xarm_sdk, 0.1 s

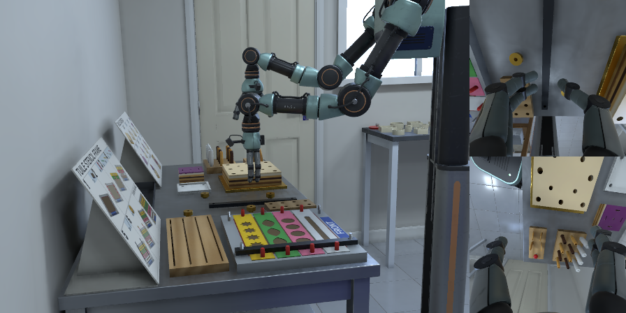R 597 -183 252, 0 0 -100, 87 49 0, 126, tips 0 -75 145, 12 74 146, -12 74 147. L 541 218 96, 0 0 -100, 30 -95 0, 31, tips 0 24 145, 12 -23 146, -12 -23 146. Base. Camera 313 1631 450, 19 -96 -20, -98 -19 -3
right.set_servo_cartesian([596.9, -183.4, 251.8, 179.8, 0.1, 119.5])
right.set_gripper_position(850)
right.move_thumb(0.0, -74.9, 145.4)
right.move_index(11.5, 73.9, 146.5)
right.move_middle(-11.5, 74.3, 146.7)
left.set_servo_cartesian([541.4, 218.1, 96.3, 179.9, 0.2, 17.3])
left.set_gripper_position(207)
left.move_thumb(0.0, 24.5, 145.3)
left.move_index(11.5, -23.1, 146.1)
left.move_middle(-11.5, -23.4, 146.3)
base.move(0.0, 0.0, 0.0)

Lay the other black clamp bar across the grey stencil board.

right.set_servo_cartesian([597.0, -183.7, 251.7, 179.8, 0.1, 119.5])
right.move_thumb(0.0, -74.4, 145.3)
right.move_index(11.5, 73.8, 146.4)
right.move_middle(-11.5, 73.9, 146.2)
left.set_servo_cartesian([541.4, 218.9, 87.2, 179.9, 0.1, 17.3])
left.set_gripper_position(208)
left.move_thumb(0.0, 24.3, 145.3)
left.move_index(11.5, -22.7, 146.1)
left.move_middle(-11.5, -23.7, 146.2)
